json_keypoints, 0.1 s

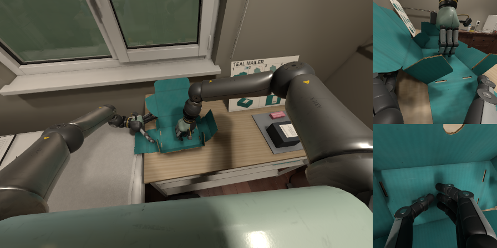R 498 -21 22, -2 20 -98, -11 97 20, 3, tips 0 -11 144, 23 10 147, 0 11 147, -23 11 147. L 556 124 37, -15 -97 -17, -99 15 1, 126, tips 0 94 133, 23 -103 128, 0 -82 143, -23 -99 132. Base. Head -5 55. Camera 125 -6 670, 57 -5 -82, -9 -100 0
{"right": {"points": [499.9, -44.6, 139.4, 499.0, -32.2, 19.5, 496.4, -9.4, 24.1], "thumb": [0.0, -10.5, 143.9], "index": [23.0, 10.4, 146.7], "middle": [0.0, 10.6, 146.7], "ring": [-23.0, 10.5, 146.8]}, "left": {"points": [574.5, 240.9, 57.5, 484.1, 135.1, 38.0, 628.5, 112.8, 36.9], "thumb": [0.0, 94.3, 133.2], "index": [23.0, -102.9, 128.1], "middle": [0.0, -82.3, 142.5], "ring": [-23.0, -99.4, 131.5]}, "base": [0.0, 0.0, 0.000], "head": [-0.087, 0.961]}

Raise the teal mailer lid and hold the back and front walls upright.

{"right": {"points": [499.7, -46.4, 128.8, 499.1, -40.9, 7.4, 495.0, -3.0, 15.4], "thumb": [0.0, -26.1, 149.3], "index": [23.0, 10.4, 146.3], "middle": [0.0, 10.2, 147.1], "ring": [-23.0, 10.9, 146.1]}, "left": {"points": [546.9, 233.9, 55.9, 452.4, 132.1, 34.9, 595.7, 103.7, 35.6], "index": [23.0, -99.1, 132.0], "middle": [0.0, -82.2, 142.6], "ring": [-23.0, -99.3, 131.6]}, "head": [-0.085, 0.961]}
